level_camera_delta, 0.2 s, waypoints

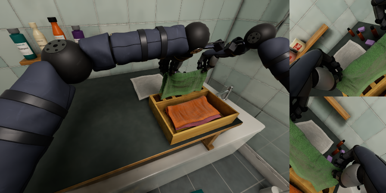R 293 256 507, -5 99 16, -51 -17 85, 0, tips 18 44 122, 24 60 126, 4 59 125, -13 53 122, -28 55 109. L 118 245 452, -6 99 16, 12 17 -98, 0, tips 16 -47 121, 21 -61 126, 3 -59 125, -13 -54 122, -28 -57 109. Base. Head 0 40. Camera 461, 0 64 76, 100 0 0

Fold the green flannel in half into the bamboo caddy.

R503508494500500501499t501523488i496481492m500492496r500501500 L502507495501499500500t502479489i499519493m501507497r500500500l500500500 B500500500 E501501
